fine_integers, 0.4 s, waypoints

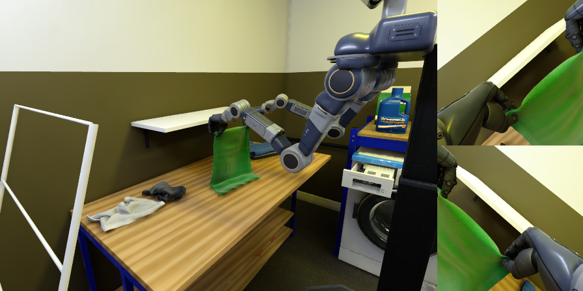R 668 -129 1098, 43 11 -90, 87 22 44, 0, tips 15 34 124, 21 49 125, 5 49 126, -12 47 122, -27 49 109. L 670 112 1098, 43 -11 -90, -87 21 -44, 1, tips 15 -33 125, 22 -50 126, 5 -49 126, -13 -47 122, -28 -49 110. Base. Camera -83 947 1354, 64 -72 -28, -75 -66 -3
66790,-12904,109812,17325,22218,5166,0,1528,3417,12393,2114,4939,12533,469,4870,12593,-1225,4703,12159,-2716,4879,10944,66989,11155,109797,-17358,22146,-5208,147,1472,-3340,12468,2157,-5033,12568,526,-4941,12606,-1265,-4664,12178,-2779,-4864,10955,0,0,0

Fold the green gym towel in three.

67226,-12899,116090,16493,21648,6506,0,1846,6256,11195,1895,3131,11737,499,3968,12075,-1225,4695,12159,-2708,4875,10944,67180,11219,116109,-16671,21456,-6401,0,1813,-6390,11149,1918,-3315,11789,476,-3969,12087,-1263,-4650,12175,-2785,-4857,10954,-2,0,0
